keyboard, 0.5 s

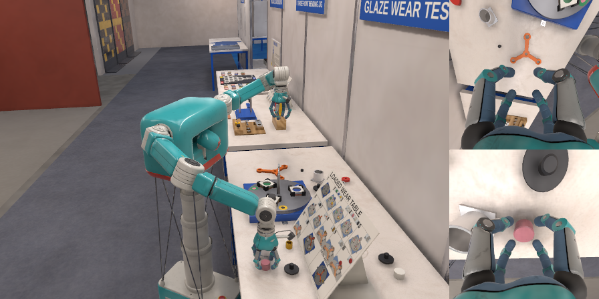R 109 871 1042, -1 100 0, -70 -1 -72, 48, tips 0 -31 123, 31 0 123, 0 31 123, -31 0 123. L 258 563 1766, 1 100 1, -47 1 -88, 46, tips 0 30 124, 29 0 123, 0 -29 123, -30 0 123. Base. Camera 897, -2 38 92, 100 4 0

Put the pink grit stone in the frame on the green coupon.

R> f5 x11 thumb 0 3 0 index -3 0 0 middle 0 -3 0 ring 3 0 0
